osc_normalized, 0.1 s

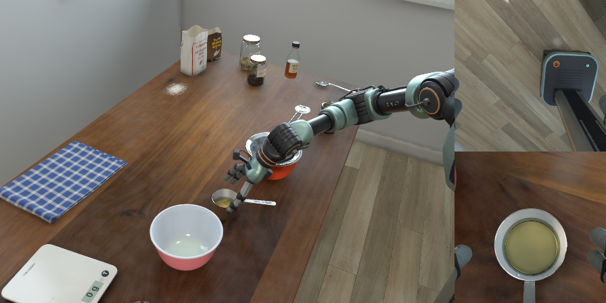R 482 -461 75, 51 -19 -84, -37 -93 0, 112, tips 0 -65 146, 12 64 147, -12 64 147. L 313 326 345, 0 0 -100, 0 -100 0, 126, tips 0 75 145, 12 -74 147, -12 -74 147. Camera 871 367 899, -32 -74 -60, -93 35 7

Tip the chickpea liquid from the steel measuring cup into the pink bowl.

[0.025, -0.008, -0.075, 0.000, 0.000, 0.000, -0.55, 0.000, 0.014, 0.000, 0.000, -0.027, 0.000, 0.000, -0.027, 0.000, 0.000, 0.000, 0.000, 0.000, 0.000, 0.000, -1.00, 0.000, 0.000, 0.000, 0.000, 0.000, 0.000, 0.000, 0.000, 0.000]
